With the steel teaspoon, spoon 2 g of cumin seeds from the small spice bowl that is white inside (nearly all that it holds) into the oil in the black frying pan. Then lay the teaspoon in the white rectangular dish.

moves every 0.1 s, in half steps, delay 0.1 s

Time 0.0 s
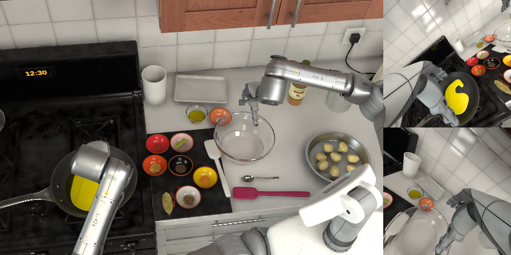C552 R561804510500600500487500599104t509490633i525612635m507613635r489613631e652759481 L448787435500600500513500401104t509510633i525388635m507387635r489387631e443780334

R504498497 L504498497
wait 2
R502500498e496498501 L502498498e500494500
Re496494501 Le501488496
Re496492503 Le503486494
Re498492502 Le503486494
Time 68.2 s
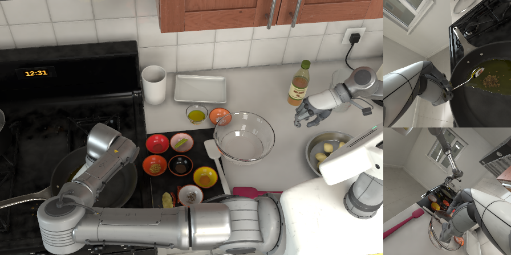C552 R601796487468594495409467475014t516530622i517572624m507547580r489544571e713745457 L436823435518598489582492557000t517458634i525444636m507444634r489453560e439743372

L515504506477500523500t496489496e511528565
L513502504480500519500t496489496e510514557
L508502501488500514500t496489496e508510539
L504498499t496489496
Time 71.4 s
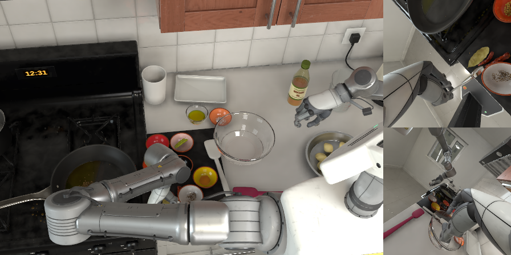C552 R602796487467594495409467474014t516530622i517572624m507547580r489544571e713744457 L500831422564571471577441524000t517458634i525444636m507444634r489453560e439743376

Lt496489496
Lt496489496
Lt496489496
Lt496489496
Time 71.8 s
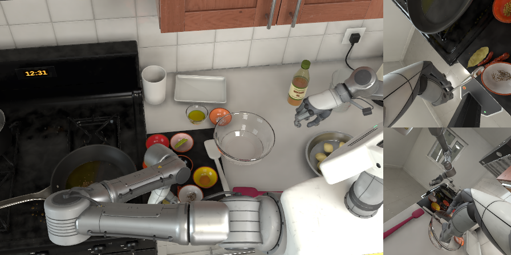C552 R602796487467594495409467474014t516530622i517572624m507547580r489544571e713744457 L500831422564571472577440524000t517458634i525444636m507444634r489453560e439743375

Lt496489496
Lt496489496
Lt496489496
Lt496489496
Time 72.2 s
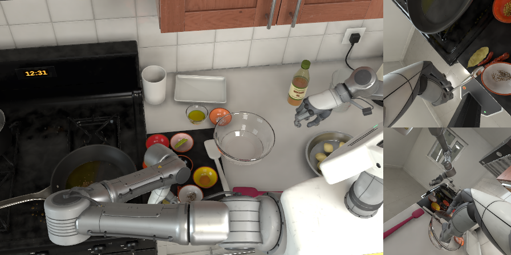C552 R602796487467594495409467474014t516530622i517572624m507547580r489544571e713744457 L500831422564571472577440524000t517458634i525444636m507444634r489453560e439743375

Lt496489496
Lt496489496
Lt496489496
Lt496489496
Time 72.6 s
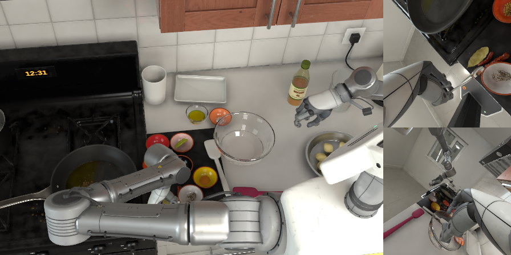C552 R602796487467594495409467474014t516530622i517572624m507547580r489544571e713744457 L500831422564571472577440524000t517458634i525444636m507444634r489453560e439743375

Lt496489496
Lt496489496
Lt496489496
Lt496489496
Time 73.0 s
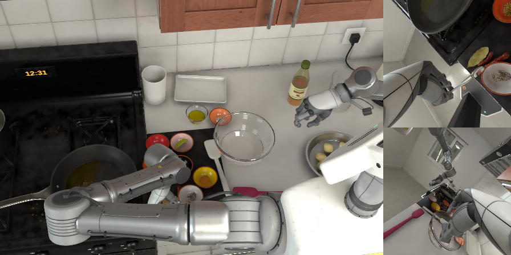C552 R602796487467594495409467474014t516530622i517572624m507547580r489544571e713744457 L500831422564571472577440524000t517458634i525444636m507444634r489453560e439743375

Lt496489496
Lt496489496
Lt496489496
Lt496489496
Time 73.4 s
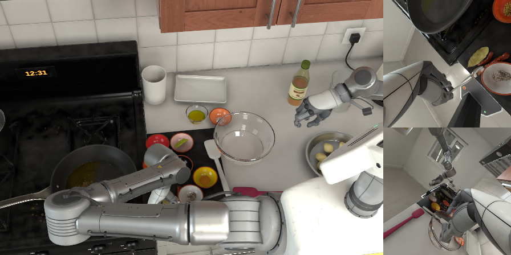C552 R602796487467594495409467474014t516530622i517572624m507547580r489544571e713744457 L500831422564571472577440524000t517458634i525444636m507444634r489453560e439743375

Lt496489496
Lt496489496
Lt496489496
Lt496489496
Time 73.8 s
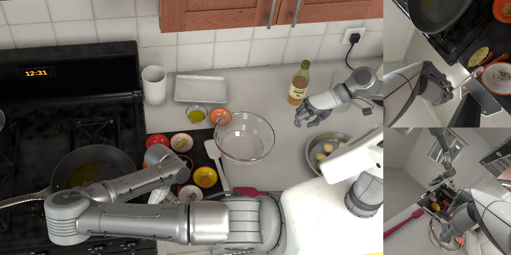C552 R602796487467594495409467474014t516530622i517572624m507547580r489544571e713744457 L500831422564571472577440524000t517458634i525444636m507444634r489453560e439743375

Lt496489496
Lt496489496
Lt496489496
Lt496489496
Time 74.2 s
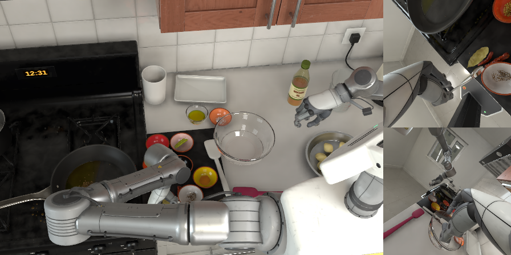C552 R602796487467594495409467474014t516530622i517572624m507547580r489544571e713744457 L500831422564571472577440524000t517458634i525444636m507444634r489453560e439743375

Lt496489496
Lt496489496
Lt496489496
Lt496489496
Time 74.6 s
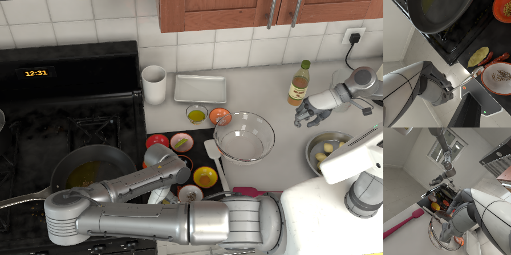C552 R602796487467594495409467474014t516530622i517572624m507547580r489544571e713744457 L500831422564571472577440524000t517458634i525444636m507444634r489453560e439743375

Lt496489496
Lt496489496
Lt496489496
Lt496489496
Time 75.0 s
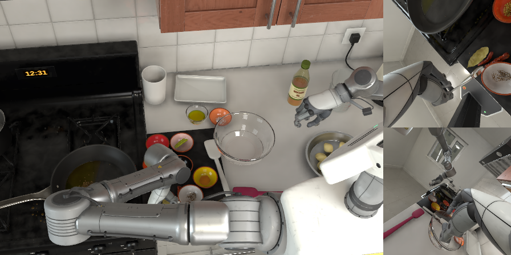C552 R602796487467594495409467474014t516530622i517572624m507547580r489544571e713744457 L500831422564571472577440524000t517458634i525444636m507444634r489453560e439743375

Lt496489496
Lt496489496
Lt496489496
Lt496489496
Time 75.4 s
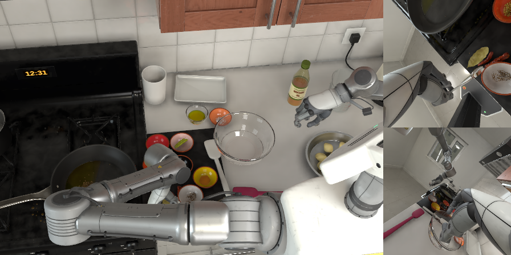C552 R602796487467594495409467474014t516530622i517572624m507547580r489544571e713744457 L500831422564571472577440524000t517458634i525444636m507444634r489453560e439743375

Lt496489496
Lt496489496
Lt496489496
Lt496489496
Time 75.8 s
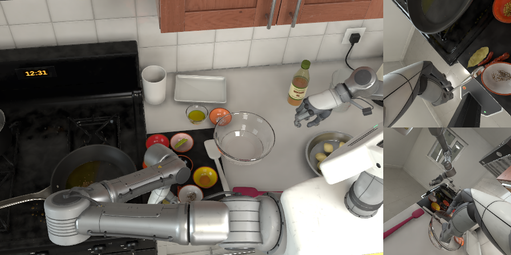C552 R602796487467594495409467474014t516530622i517572624m507547580r489544571e713744457 L500831422564571472577440524000t517458634i525444636m507444634r489453560e439743375

L506498501496500503500t496489496
L521500509489498512500t496489496
L537504517480498519500t496489496
L548506524475498526500t496489496
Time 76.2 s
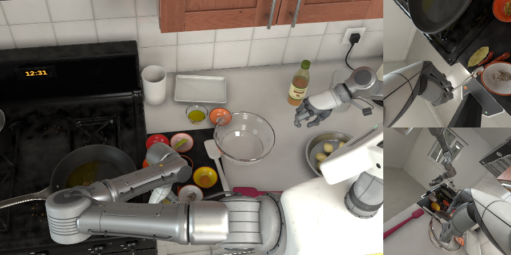C552 R601796486468594495409467474014t516530622i517572624m507547580r489544571e713744457 L503831423561573469579445527000t517458634i525444636m507444634r489453560e441749382

L546508524477498525500t496489496m500503498
L537510517483500521500t496489496e533544578
L523514509490500514500t496489496e524522555
L512516502499502508500t496489496e515508534
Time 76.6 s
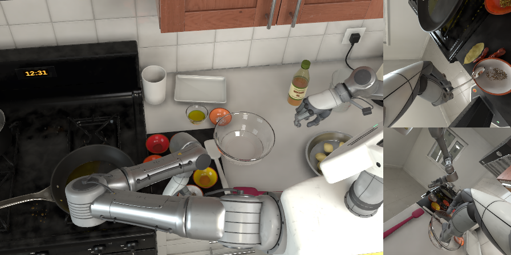C552 R602797487467594495409467475014t516530622i517572624m507547580r489544571e713745457 L510833427550576458586463535000t517458634i525444636m507444634r489453560e448759398

L508516499505504505500t496489496e509506519
L510514499511508509500t496489496e508512513
L514510502513512508500t496489496
L517506504511512507500t496489496
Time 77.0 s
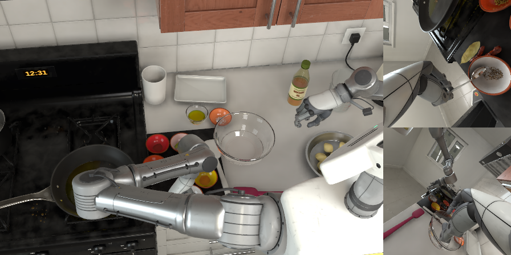C552 R602796486467594495409467475014t516530622i517572624m507547580r489544571e713745457 L512837428544580460589466530000t517458634i525444636m507444634r489453560e449761400

L515506506508508503500t496489496
L515504506508504499500t496489496
L515504504507500495500t496489496
L514500502505496489500t496489496
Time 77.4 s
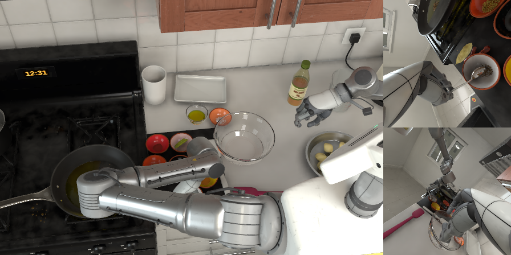C552 R602796487467594495409467474014t516530622i517572624m507547580r489544571e713745457 L515838429541583463591466523000t517458634i525444636m507444634r489453560e451763401

L516500500504490483500t496489496
L514498500507486477500t496489496
L512502496512484472500t496489496e480498446
L505506493520484471500t496489496e478496428
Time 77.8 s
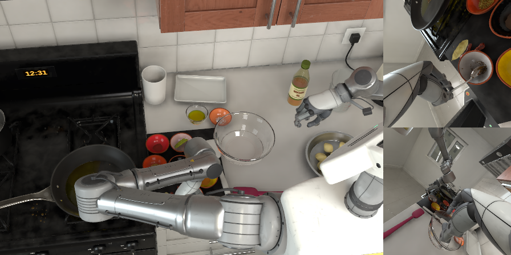C552 R602796487467594495409467474014t516530622i517572624m507547580r489544571e713745457 L518838430554579469584454528000t517458634i525444636m507444634r489453560e448762395

L503510490522484471500t496489496m499503499
L499510490522484471500t496489496
L499510492522486469500t496489496
L499510494520486469500t496489497
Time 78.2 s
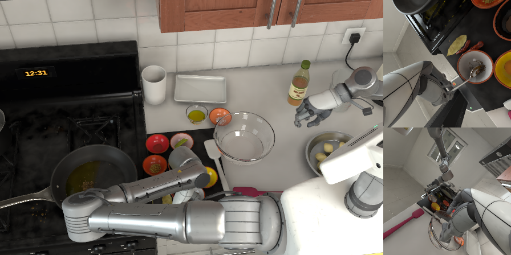C552 R602796486467594495409467474014t516530622i517572624m507547580r489544571e713745457 L519840429571569487569434528000t517458634i526444636m506444634r489453560e443759380

L499510494518486467500t496489497i498508497
L499510494517486465500t496489496
L499510494517488465500t496489496
L501510494515488466500t496489496
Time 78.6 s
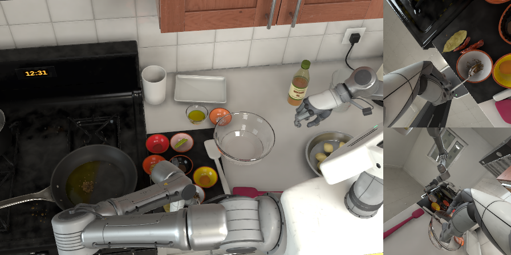C552 R602796487467594495409467474014t516530622i517572624m507547580r489544571e713745457 L520842429586551501549416525000t517458634i525443636m506445634r489453560e441756368

L501510494515488464500t496489496
L503510494513486464500t496489496
L503510495511486464500t496489496
L503510495511488464500t496489496
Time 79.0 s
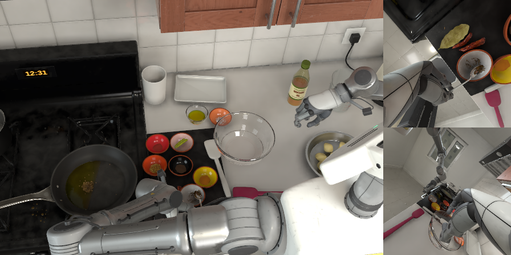C552 R602796487467594495409467474014t516530622i517572624m507547580r489544571e713745457 L521843429595527513524405519000t517458634i525444636m506444634r489453560e441756362

L501508494514490468500t496489496
L499508490519490475500t496489496
L498508486522492483500t496489496
L496506486523494489500t496489496
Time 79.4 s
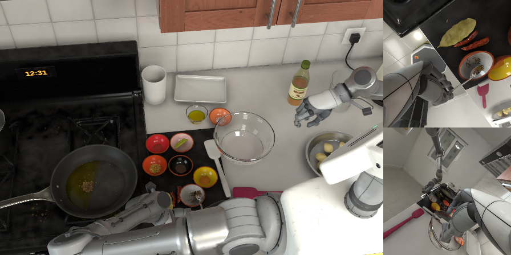C552 R601796487467594495409467474014t516530622i517572624m507547580r489544571e713745457 L521845428597505522503400510000t517458634i525444636m506444634r489453560e443760355

L494500489521494493500t496489496
L497492492516496498500t496489496
L499484494512498502500t496489496
L499476496511498505500t496489496
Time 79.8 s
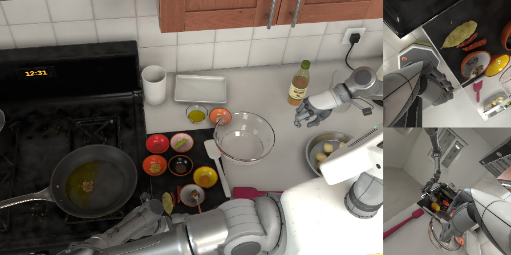C552 R602796486467594495409467474014t516530622i517572624m507547580r489544571e713745457 L520844427597498525499400496000t517458634i525444636m506444634r489453560e444760349

L501470496511496507500t496489496
L502462498511494507500t496489496
L504458497509494505500t496489496
L502460498507494505500t496489496
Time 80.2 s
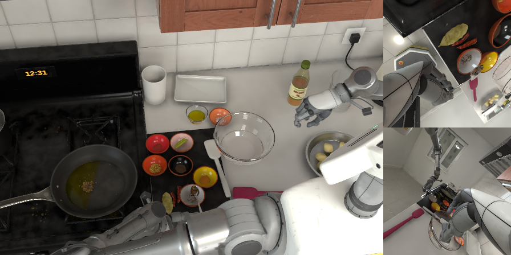C552 R601796487467594495409467474014t516530622i517572624m507547580r489544571e713745457 L520838427596500528504401489000t517458634i525444636m506444634r489453560e442752348

L502468500505494503500t496489496
L502482500t496489496
L504492497502500500500t496489496
L502498498502500500500t496489496
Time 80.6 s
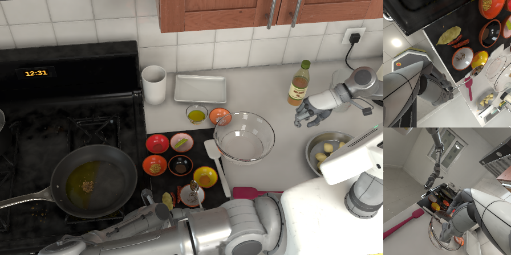C552 R602796487467594495409467474014t516530622i517572624m507547580r489544571e713745457 L520833427595502531506401487000t517458634i525444636m506444634r489453560e441748348

L502498498t496489496
Lt496489496
Lt496489496
Lt496489496
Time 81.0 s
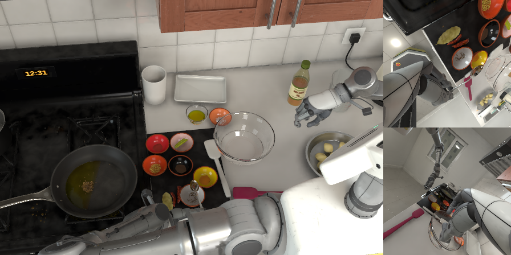C552 R601796487467594495409467474014t516530622i517572624m507547580r489544571e713745457 L520832427595501531506401486000t517458634i525444636m506444634r489453560e441748348

Lt496489496
L500496498t496489496
L492488499t496489496
L480478499t496489496
